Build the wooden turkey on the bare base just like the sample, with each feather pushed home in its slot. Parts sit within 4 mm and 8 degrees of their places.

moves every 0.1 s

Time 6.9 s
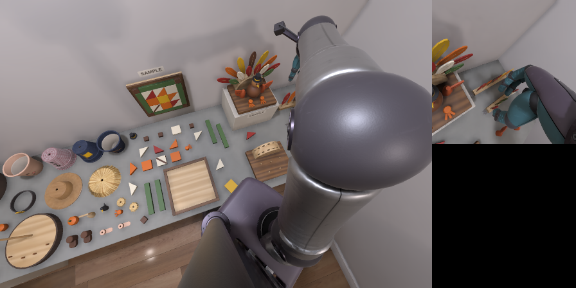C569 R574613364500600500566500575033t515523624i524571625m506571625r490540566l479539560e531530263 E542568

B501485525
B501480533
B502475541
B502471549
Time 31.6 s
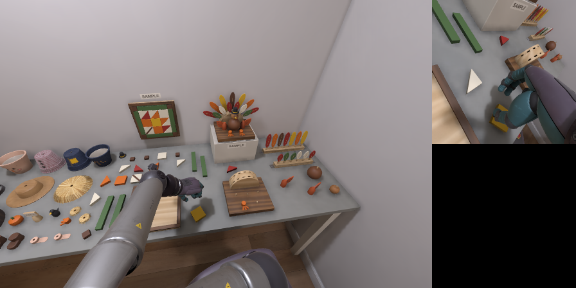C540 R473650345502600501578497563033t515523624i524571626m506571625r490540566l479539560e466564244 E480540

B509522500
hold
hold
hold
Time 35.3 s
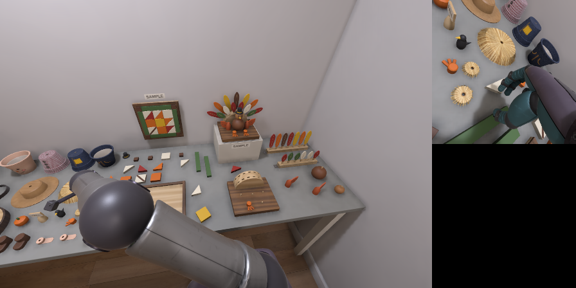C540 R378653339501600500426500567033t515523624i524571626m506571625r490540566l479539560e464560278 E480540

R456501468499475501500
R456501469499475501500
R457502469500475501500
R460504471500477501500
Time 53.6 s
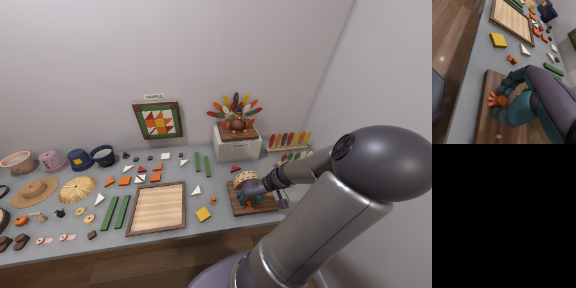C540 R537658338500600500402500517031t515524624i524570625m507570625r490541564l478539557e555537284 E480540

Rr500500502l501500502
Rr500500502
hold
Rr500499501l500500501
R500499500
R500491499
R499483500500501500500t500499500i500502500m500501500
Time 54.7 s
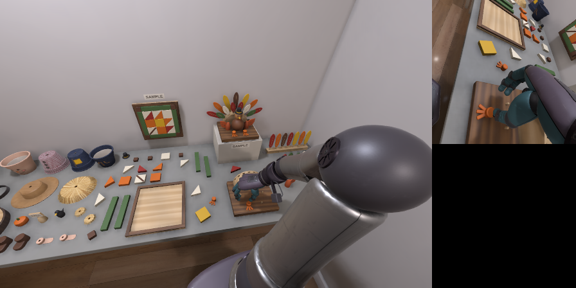C540 R532650340500600500403500525034t515523624i524571625m507571625r490540566l479539559e546534279 E480540

R440504517500523500500
R437509518500525500500
R437511518501525500500
R441514517501524500500
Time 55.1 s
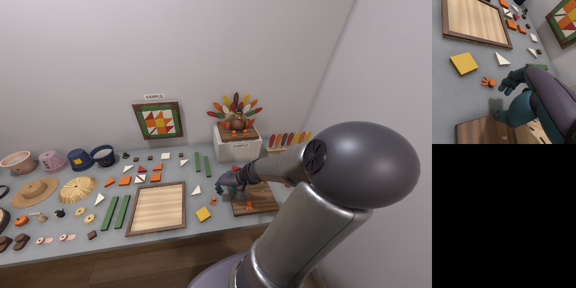C540 R512652345500600499413500549034t515523624i524571625m507571625r490540566l479539559e541533279 E480540

R455518512501518500500
R471521507500512500500
R486517504
hold
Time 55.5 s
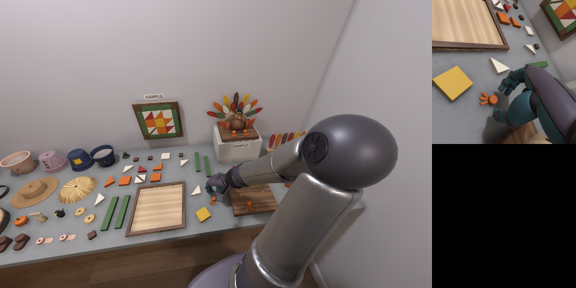C540 R500659349500600499422501562034t515523624i524571625m507571625r490540566l479539559e544535287 E480540

hold
hold
R500500499
hold
R499501498501502500500
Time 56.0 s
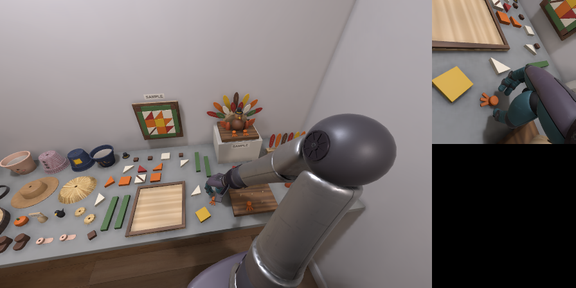C540 R500659349500600500422500563034t515523624i524571625m507571625r490540566l479539559e546536288 E480540

R498504496501505500500
R498509495500507500500
R498515495500507500500
R499515496500505500500
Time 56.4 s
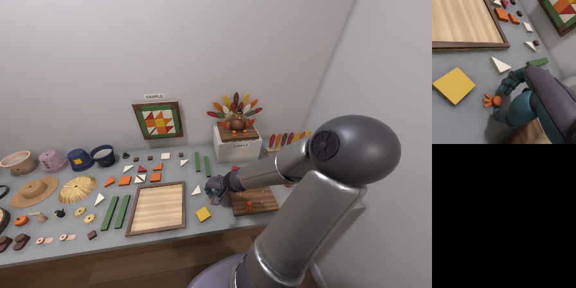C540 R499662348500600500426500567034t515523624i524571625m507571625r490540566l479539559e551538291 E480540

R500510497
hold
hold
hold
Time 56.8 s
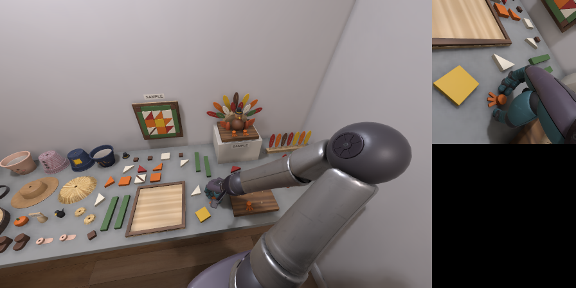C540 R499664347500600500428500569034t515523624i524571625m507571625r490540566l479539559e561543294 E480540

R500500499
Rt500506500i500495500m500495500
hold
Ri500495500m500495500
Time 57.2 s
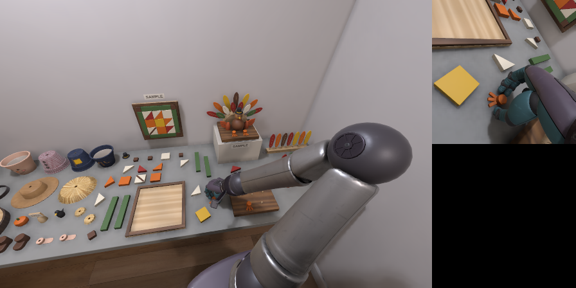C540 R499664347500600500428500569026t515527625i524568625m507568625r490540566l479539559e562543294 E480540

Rt500505500i500495500m500495500
Rt500504500i500495500m500495500
Rt500504500i500495500m500495500
Rt500505500i500495500m500495500
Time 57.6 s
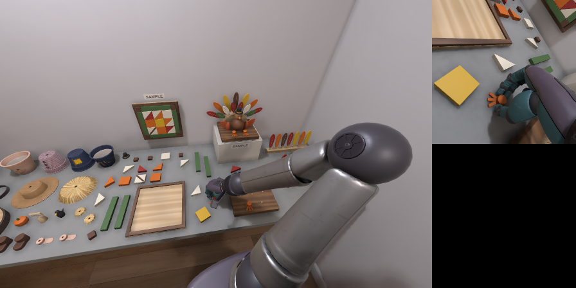C540 R499664347500600500428500569016t515531625i524563625m507562625r490540566l479539559e562543294 E480540

Rt500500499i500495500m500494500
Rt500502499i500499499m500499499
Rt501507498i499498499m500498498r500500499l500500499
Rt501513497i499497499m499497498r500500497l501500498
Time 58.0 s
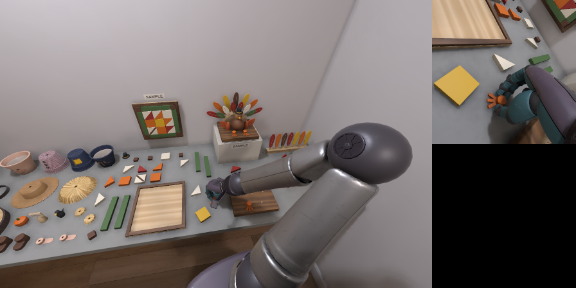C540 R499664347500600500428500569013t515532624i524560625m507560625r490540566l479539559e562543294 E480540

Rt501514496i499495498m499495498l501500497
R500498499i499494498r500500497
R500493499t501511497i499493498m500494498r500500497l501500497
R500486500t501510497m500493497r500500497
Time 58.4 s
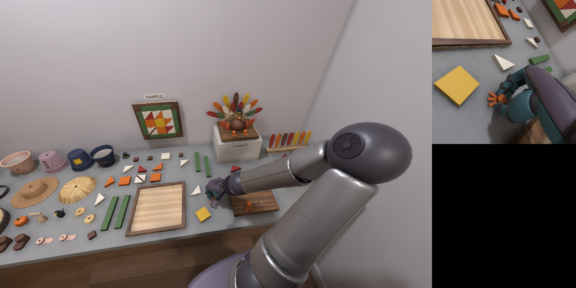C540 R499664347500600500428500569010t515535624i524560625m506560625r490540562l479539556e560542293 E480540

R500479500r500500497l500501498
R500475500r500501497l500500498
R500472500
R500476499m500495498r500501498l500501498
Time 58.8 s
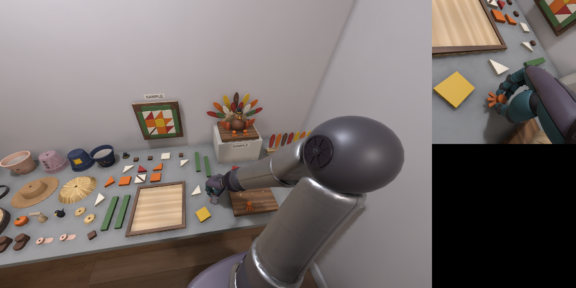C540 R499657347500600500428500569010t515535624i524560626m506559625r490541559l479539553e542534283 E480540

hold
R501493499
Rr500501499l500501499
hold
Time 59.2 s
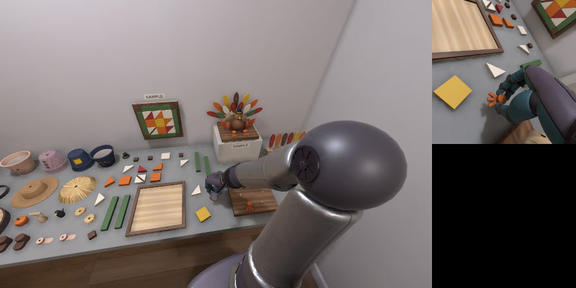C540 R499653347500600500428500569010t515535624i524560626m506559625r490542557l478541551e537532278 E480540

hold
R512498498500497501500r499501499l500501500
R525497496500493501500
R544496495500488501500
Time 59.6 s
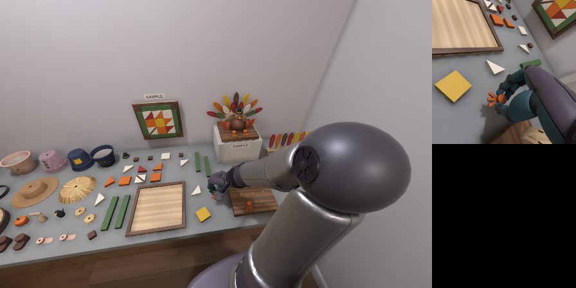C540 R503652347500600500425500566010t515535624i524560626m506559625r490543556l478542551e537532277 E480540

R558495493500484501500
R568494492500481502500
R573493491500480502500
R574493490500479502500
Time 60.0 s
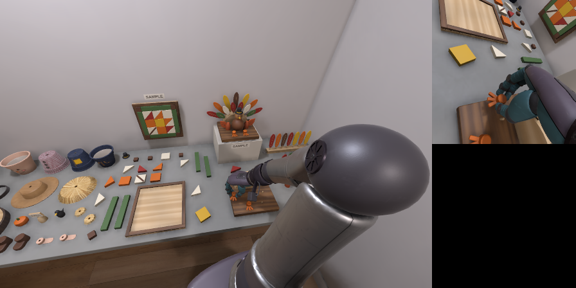C540 R524651345498600501413498549010t515535624i524560626m506559625r490543556l478542551e541533277 E480540

R574493489499479501500t500510497i498492497
R572495489499480501500
R567499490499481501500
R551508493500486501500
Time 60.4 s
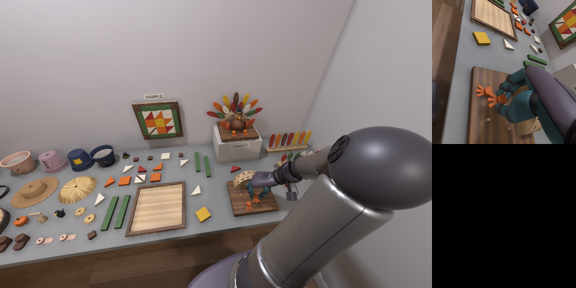C540 R546649341496600500404496529010t514534624i524559625m506559625r490543556l478542551e551535280 E480540

R532515496500491501500
R515514498
hold
R501503499500499499500
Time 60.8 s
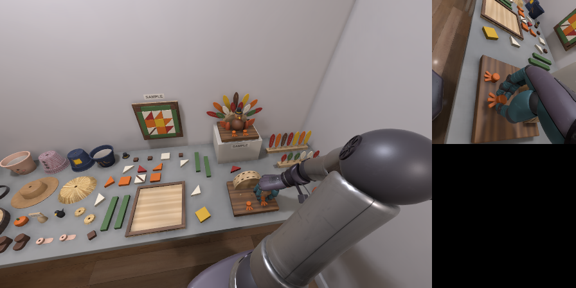C540 R552653341495600500403495524010t514534624i524559625m506560625r490543556l478542551e558539283 E480540

hold
hold
hold
hold
R500501499500502500500
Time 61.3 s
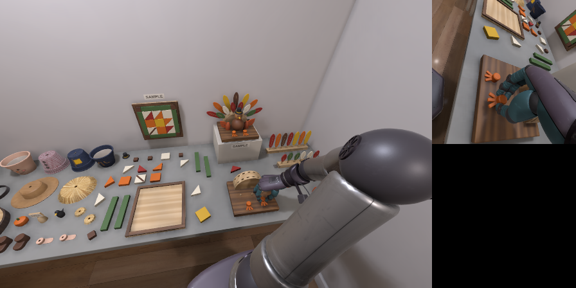C540 R552653341496600500403496524010t514534624i524559625m506560625r490543556l478542551e558539283 E480540

R500502498500503500500
R500504498
R500505499
R500506499
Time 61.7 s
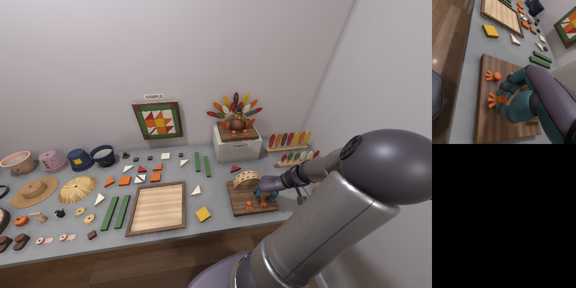C540 R552655340496600500404496526010t514534624i524559625m506560625r490543556l478542551e559539283 E480540

R500506500
R499507499
R499508500
R500508499
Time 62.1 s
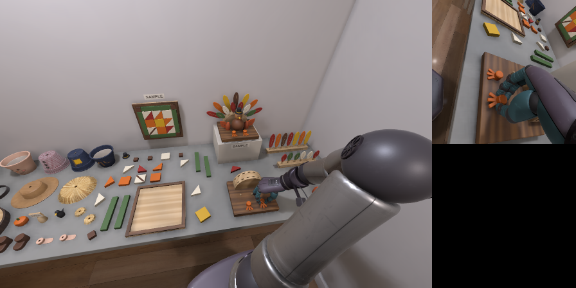C540 R552657340495600500404496526010t514534624i524559625m506559625r490543556l478542551e560540284 E480540

R500507500
hold
hold
Rt502511497
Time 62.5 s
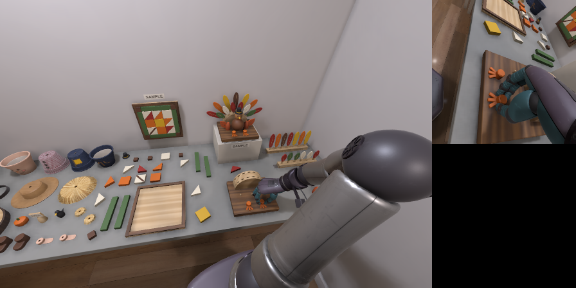C540 R552658340496600500404496526010t514534624i524559625m506559625r490543556l478542551e561540285 E480540

hold
hold
Rt501506499i499497499m500497499
Rt499500500i500499500m500500501
Rt500498500i500502500m500502500
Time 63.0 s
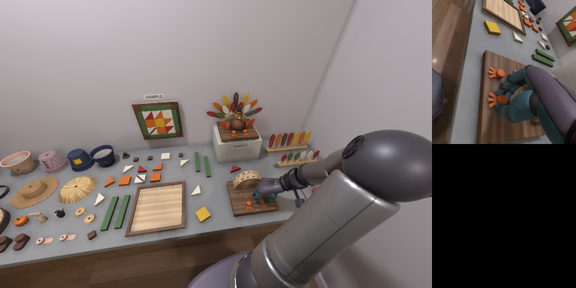C540 R552658340496600500404496526011t514534624i524559625m506560625r490543556l478542551e561540285 E480540

Rt500496500i500504500m500504500
Rt500491500i500510500m500510500r500499502l500499501
Rt501490500i500510500m500510500r500499504l501498505
Rt501490500i500506500m501506500l500499503
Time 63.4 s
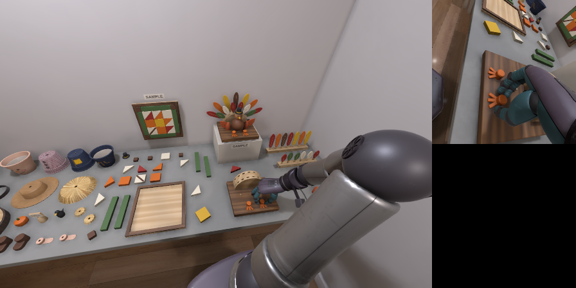C540 R552658340496600500404496526027t514527624i524569625m506569626r490542558l478541553e561540285 E480540

Rt501492500m501501500r500499506l501498503
Ri499499500l501498503
Rr500499505
Rt501499500r500500502
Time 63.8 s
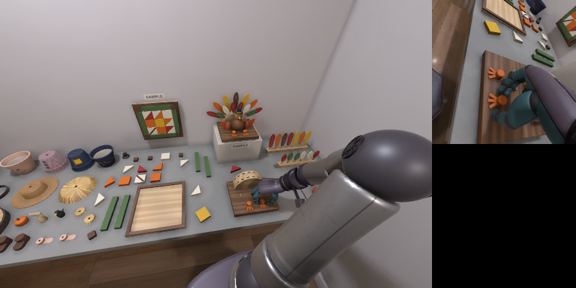C540 R552658340496600500404496526034t515520624i524570625m507570626r490540564l479538557e561540285 E480540

Rr500500502l500500501
Rt501500500l500500501
Rt500501500
Rl501501501
Rt500502501
R500499499t500503501l500501501
R500492499
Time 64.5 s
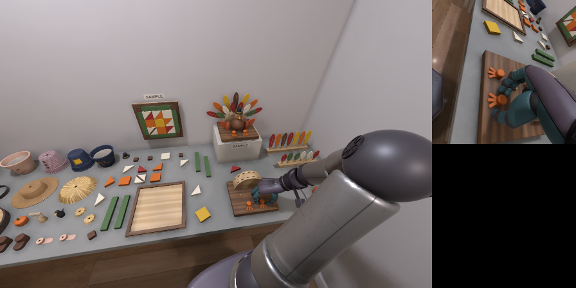C540 R552658340496600500404496526033t516522625i523570625m507570626r490540566l479539559e561540285 E480540

R501483500500501500500t500495500i500507500m500507500
R507473504500503499500t499482500i500519500m500519500
R517468509500507499500t499477500i500523500m500522500
R533473517499513499500t500483499m500516499
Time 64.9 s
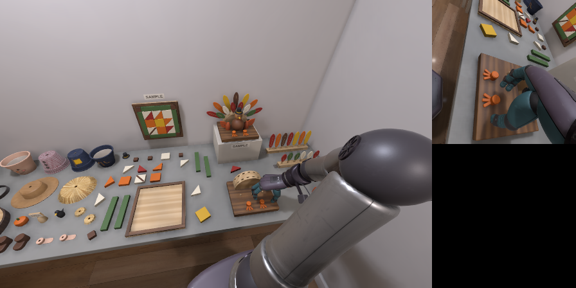C540 R554652341496600500404497529064t515508625i523587626m507587626r490540566l478539560e557538282 E480540

R547482524499519500500
R557489529499522500500
R561492531500524500500t500499500
R562493531500524499500
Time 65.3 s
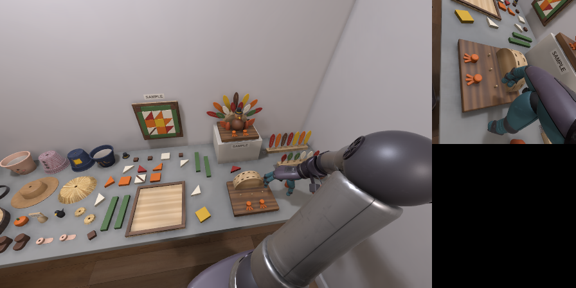C540 R570647350496600499413497549079t515500624i523594625m507594625r490540566l478539560e561540284 E480540

R562493531500525498500
R562493531500525498500
R562493532500525499500
R562493532500525499500
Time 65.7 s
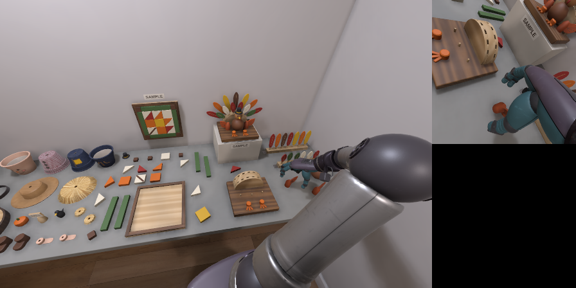C540 R590644360497600500430498571079t515499624i523594625m507594625r490540566l478539560e567544287 E480540

R562493532500525499500
R561493531500524498500
R561493532500524498500
R561493531500524498500
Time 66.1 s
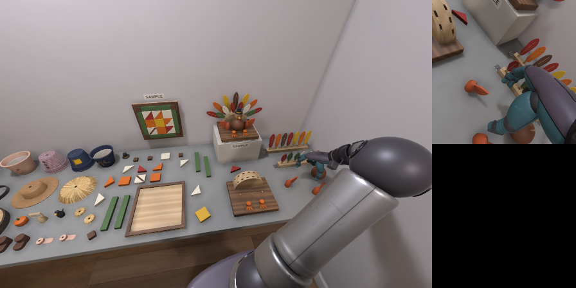C540 R610642371498600500451499587079t515499624i523594625m507594625r490540566l478539560e573549293 E480540

R561494531500525499500
R559495531500524499500
R556498529500523499500
R541506521500517498500
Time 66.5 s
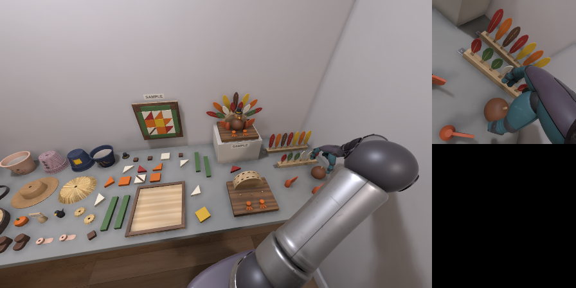C540 R629641381498600499476500597079t515499624i523594625m507594625r490540566l478539560e579557300 E480540

R525513513
R511512506501505499500
hold
R501502500
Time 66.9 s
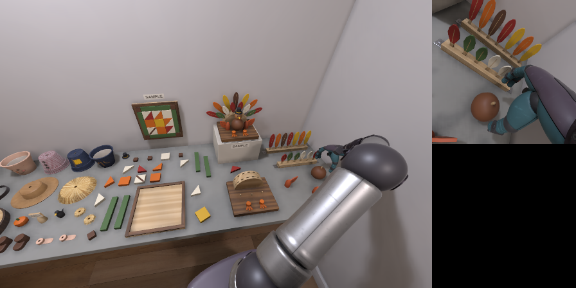C540 R635644384499600500485500599079t515499624i523594625m507594625r490540566l478539560e582561303 E480540

hold
hold
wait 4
R498498499
hold
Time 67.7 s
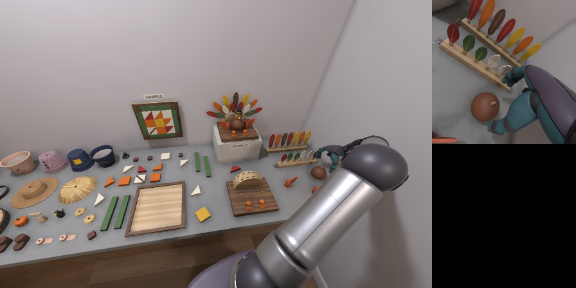C540 R636645384499600500486500599079t515499624i523594625m507594625r490540566l478539560e582561303 E480540

hold
hold
hold
R498505496
R497510494500500499500
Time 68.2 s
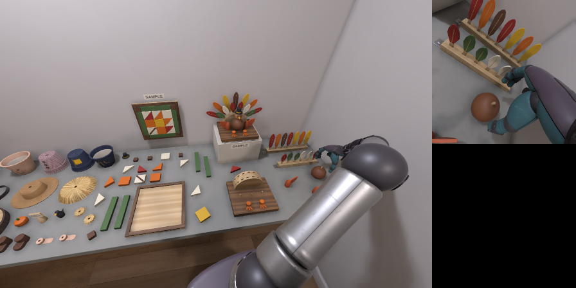C540 R635645384500600500485500599079t515499624i523594625m507594625r490540566l478539560e582561303 E480540

R497518493
R497523495
R498526497
R499527499
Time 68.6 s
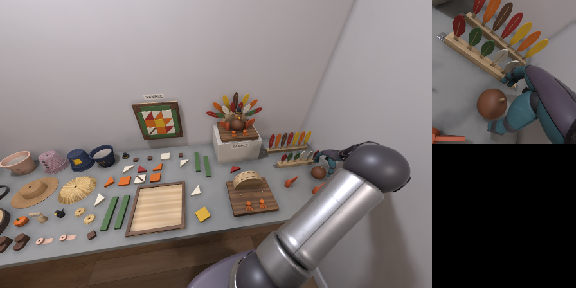C540 R635652383500600500485500599079t515499624i523594625m507594625r490540566l478539560e583562302 E480540

R500526499
R500523499
R499516499
hold
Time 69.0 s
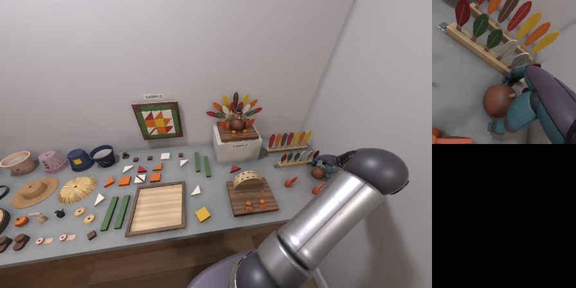C540 R635660382500600500486500599079t515499624i523594625m507594625r490540566l478539560e585565303 E480540

hold
hold
Rt500505500i500495500m500495500
hold
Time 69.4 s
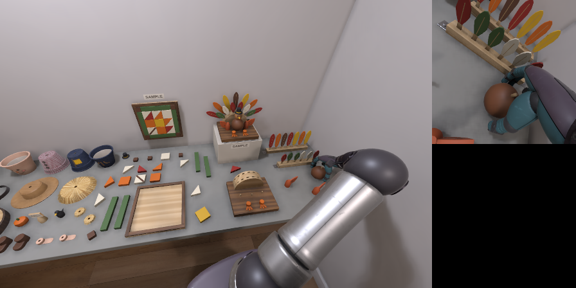C540 R634660382500600500486500599074t515502624i523591625m507591625r490540566l478539560e585565303 E480540

Rt500505500i500495500m500495500
Rt500505500i500495500m500495500
Rt500505500i500495500m500495500
Rt500505500i500495500m500495500
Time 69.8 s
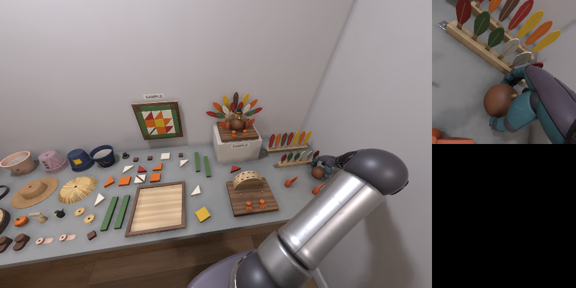C540 R634660382500600500486500599063t515507624i523586625m507585625r490540566l478539560e585565303 E480540

Rt499500500i501500500m500495500
Rt500501500i500499500m499500500
Rt500507500i500497500m500498500r500500499l501500499
Rt501515499i499493500m500495499r500500497l501500497
R500498499t501519499i499491500m500492499
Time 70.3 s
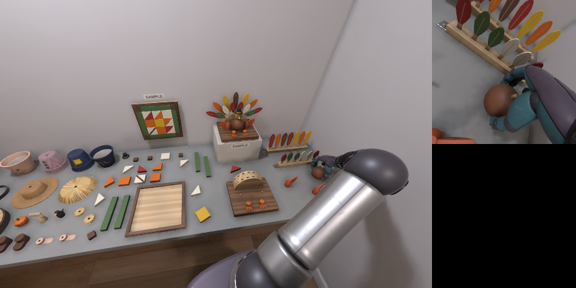C540 R634660382500600500486500599061t515509624i524585625m506584625r490540565l479539558e585565303 E480540

R500493499r500500497l501500497
R500488499t501518498i499489499m500490498r500500497l501500498
R499481499l501500498
R499477499r500500497l500500498
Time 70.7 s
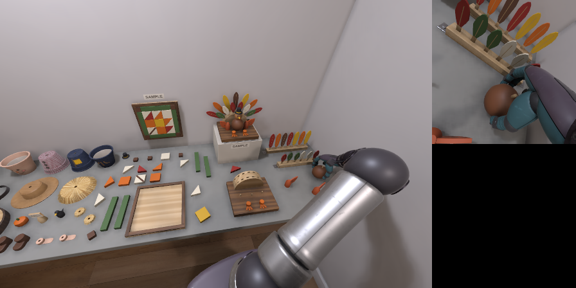C540 R635658382500600500485500599059t515509624i524584625m506583625r490540562l479539555e585564303 E480540

R499473499i499491499m500491499l500500498
R499474499
R500480499t501519498i499491500r500501497l500501498
hold
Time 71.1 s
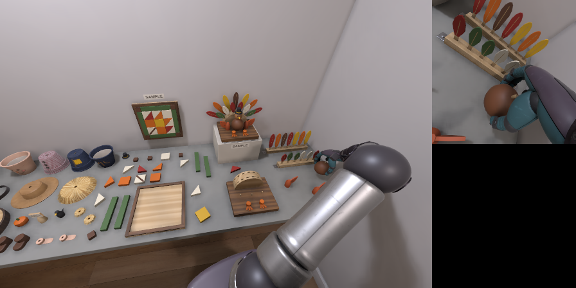C540 R634650382500600500485500599059t515509624i524584625m506583625r490540559l479540553e582561302 E480540

R500495499
hold
Rr500501499l500501499
hold
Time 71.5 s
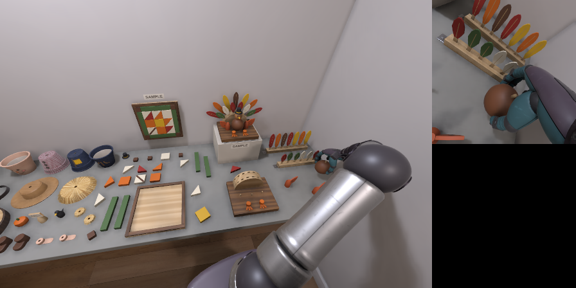C540 R635649382500600500486500599059t515509624i524584626m506583625r490541557l478541551e582561302 E480540

R499493499500502500500
R499482499500505500500t500519498r499501499
R496467499500510500500
R491453499500515500500
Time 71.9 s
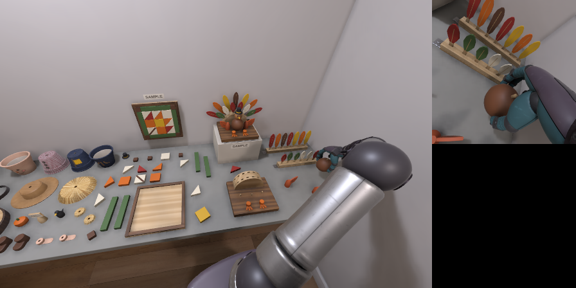C540 R634643382500600500492500600059t515509624i524584626m506583625r490542556l478541551e580559301 E480540

R478450499500520500500
R463455498500523500500
R448468497500524500500
R438481496500523500500
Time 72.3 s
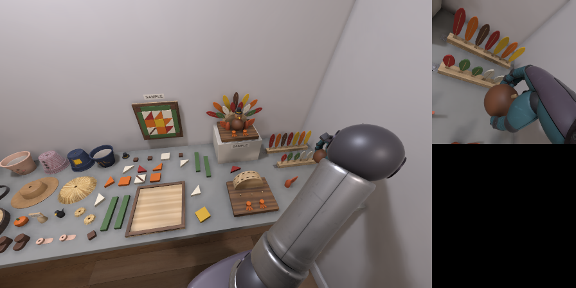C540 R623630382500600500517500599059t514509624i524584626m506583625r489542556l478541551e565547298 E480540

R431491496500522499500
R429496495500522499500
R428498494500521500500
R429498490500521500500
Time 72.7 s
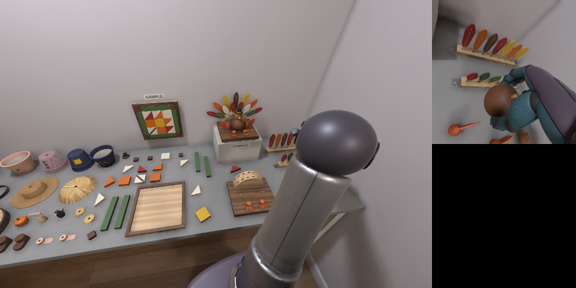C540 R603629381501600499537500593059t514509624i524584626m506583625r489542556l478541551e545537294 E480540

R432499486500521500500
R436499480500520500500
R439499475501520500500
R441499469501520500500
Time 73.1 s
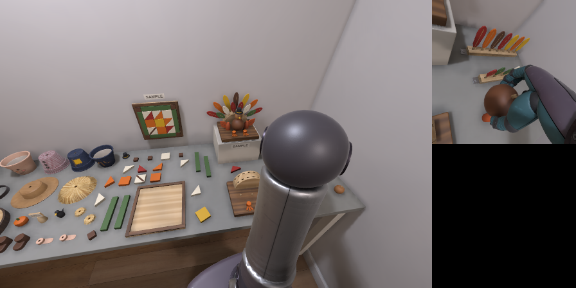C540 R582629375501600499557500582059t514509624i524584626m506583625r489542556l478541551e529533286 E480540

R442499464500520501500
R442499460500521501500
R442499458500521500500
R442499458500522499500
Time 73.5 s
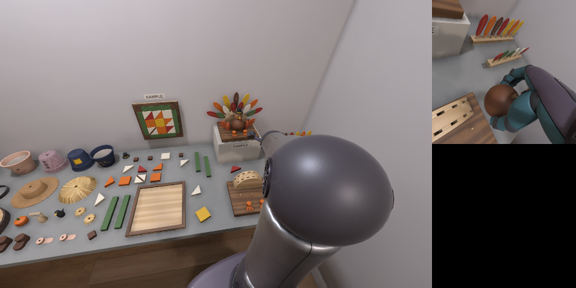C540 R561629362500600499576500565059t514509624i524584626m506583625r489542556l478541551e526531270 E480540

R444501459500522499500
R450511463500523499500
R458524469500523499500
R472538479500521499500t502519498r500501500
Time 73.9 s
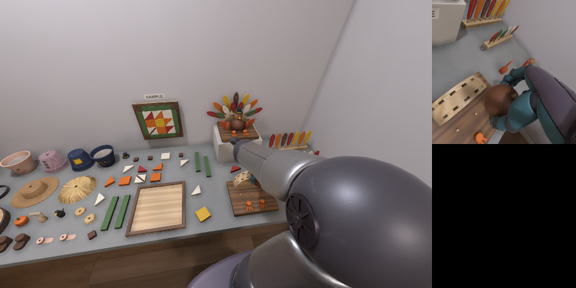C540 R546633351501600500589499545059t514509624i524584626m506583625r489542556l478541551e530531263 E480540

R485547489499518500500
R494545497499512500500
R499537500
R500523501500503501500
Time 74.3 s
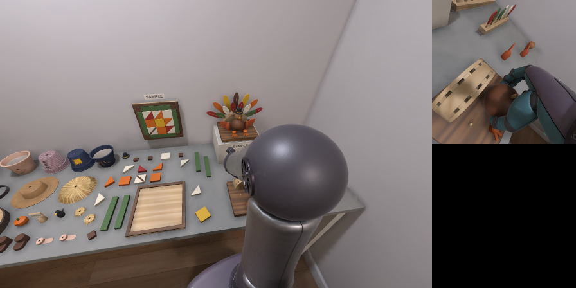C540 R543646349501600499594499533059t515509624i524584626m506583625r490543556l478541551e521532275 E480540

hold
hold
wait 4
R501500500
hold
